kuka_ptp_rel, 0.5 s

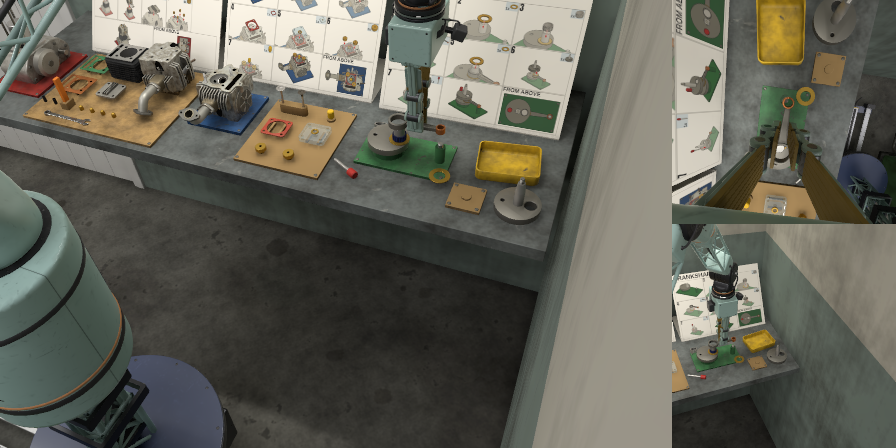R joints 41 45 98 0 37 -131, 646 -530 114, 0 -1 -100, -100 -2 0, 14. Torso joints 146. Camera -331 -835 906, 60 32 -73, 40 -91 -7

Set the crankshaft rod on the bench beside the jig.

PTP_REL {A1 3.54, A2 -1.11, A3 11.11, A4 -0.06, A5 -9.98, A6 -3.47}
GRIP(0.0)
